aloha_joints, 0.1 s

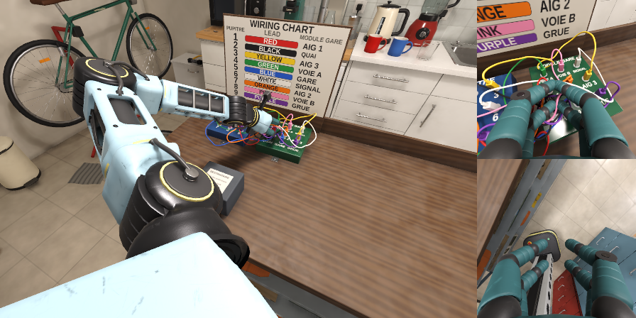R joints 117 72 -101 119 -76 99 -29, 396 -286 195, 0 0 -100, -23 -97 0, 25, tips 19 -20 131, 19 20 131, -19 20 131, -19 -20 131. L joints 59 111 -85 106 -135 16 -34, 449 611 91, 76 27 -59, 33 -94 -1, 0, tips 18 3 131, 19 -7 132, -19 -7 132, -19 8 132. Torso joints 679. Base. Head 66 44. Camera 84 75 534, 29 66 -69, 92 -40 0
[1.025, 1.929, -1.484, 1.858, -2.352, 0.285, -0.592, 0.00, 0.018, 0.003, 0.131, 0.019, -0.007, 0.132, -0.019, -0.007, 0.132, -0.019, 0.008, 0.132, 2.039, 1.253, -1.762, 2.077, -1.321, 1.721, -0.512, 0.22, 0.019, -0.020, 0.131, 0.019, 0.020, 0.131, -0.019, 0.020, 0.131, -0.019, -0.020, 0.131, 0.679, 0.000, 0.000, 0.000, 1.156, 0.760]

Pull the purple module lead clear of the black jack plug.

[1.038, 1.907, -1.510, 1.837, -2.378, 0.278, -0.573, 0.00, 0.018, -0.023, 0.114, 0.019, 0.032, 0.103, -0.019, 0.032, 0.103, -0.019, -0.031, 0.103, 2.038, 1.246, -1.762, 2.073, -1.319, 1.722, -0.509, 0.22, 0.019, -0.021, 0.131, 0.019, 0.021, 0.130, -0.019, 0.021, 0.131, -0.019, -0.021, 0.131, 0.678, 0.000, 0.000, 0.000, 1.154, 0.760]
